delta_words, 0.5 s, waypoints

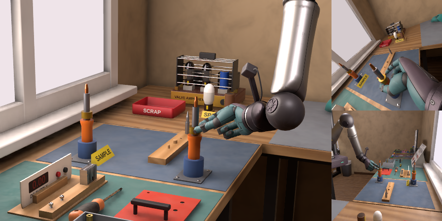R 92 347 1230, -86 45 24, 27 0 96, 21, tips 15 22 125, 15 72 126, 6 44 74, -10 40 66, -21 39 60. Camera 471, 1 25 97, 100 -2 0

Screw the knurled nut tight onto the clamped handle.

R left 20 down 10 away 3 ccw 32 tipleft 1t500500500i500499500m500500500r500500500l500500500
